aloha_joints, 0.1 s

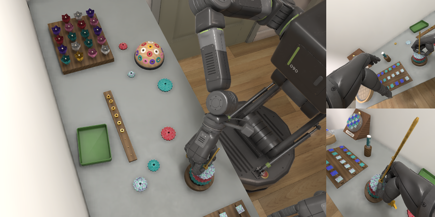R joints 125 15 -120 94 -106 35 -87, 573 64 97, -3 37 -93, 99 15 2, 4, tips 18 33 106, 18 59 108, 7 43 69, -10 41 61, -22 40 55. L joints 116 57 -68 95 88 -89 29, 534 277 293, -2 -8 -100, -98 20 0, 96, tips 15 12 123, 21 -106 124, 4 -106 125, -13 -107 122, -28 -104 102. Torso joints 183. Camera 901 168 978, -34 -34 -88, -82 56 9
[2.017, 0.988, -1.195, 1.653, 1.543, -1.557, 0.511, 1.00, 0.015, 0.012, 0.123, 0.021, -0.106, 0.124, 0.004, -0.106, 0.125, -0.013, -0.107, 0.122, -0.028, -0.104, 0.102, 2.175, 0.265, -2.101, 1.645, -1.843, 0.619, -1.522, 0.04, 0.018, 0.033, 0.106, 0.018, 0.059, 0.108, 0.007, 0.043, 0.069, -0.010, 0.041, 0.061, -0.022, 0.040, 0.055, 0.183]

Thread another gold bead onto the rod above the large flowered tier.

[2.017, 0.988, -1.195, 1.653, 1.543, -1.558, 0.512, 1.00, 0.015, 0.012, 0.123, 0.021, -0.106, 0.124, 0.004, -0.106, 0.125, -0.013, -0.107, 0.122, -0.028, -0.104, 0.102, 2.185, 0.292, -2.102, 1.656, -1.826, 0.617, -1.550, 0.04, 0.018, 0.032, 0.106, 0.018, 0.060, 0.108, 0.007, 0.043, 0.069, -0.010, 0.041, 0.061, -0.021, 0.040, 0.055, 0.183]
